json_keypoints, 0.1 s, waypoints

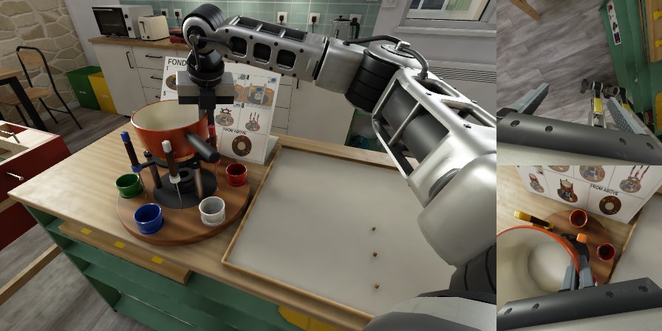R 578 -247 202, 29 -3 -96, -37 -92 -8, 4. L 331 330 231, 0 0 -100, 0 -100 0, 110. Base. Head -34 37. Camera 113 -49 456, 66 -45 -61, -56 -83 0
{"right": {"points": [542.9, -242.7, 317.0, 582.3, -235.5, 203.2, 573.4, -257.7, 201.3]}, "left": {"points": [331.3, 329.8, 351.0, 331.4, 264.8, 231.0, 331.1, 394.8, 231.0]}, "base": [0.0, 0.0, 0.000], "head": [-0.599, 0.651]}

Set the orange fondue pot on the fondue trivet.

{"right": {"points": [540.9, -245.1, 310.0, 580.0, -236.9, 196.4, 572.6, -255.3, 194.2]}, "left": {"points": [330.3, 330.1, 351.3, 330.5, 265.0, 231.3, 330.3, 395.0, 231.3]}, "head": [-0.596, 0.652]}
